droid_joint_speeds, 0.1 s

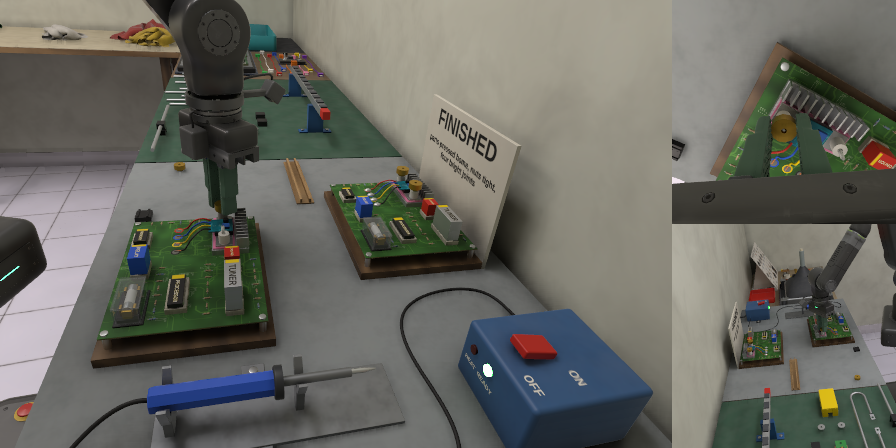R joints -37 35 106 0 39 163, 411 185 72, 0 0 -100, 81 -59 0, 20. Torso joints 428. Base. Camera 613 -329 361, -7 86 -51, 99 12 7

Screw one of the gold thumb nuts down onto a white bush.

[0.00, 0.00, 0.00, 0.00, 0.00, 0.00, 0.68, 0.000, 0.000, 0.000, 0.00]
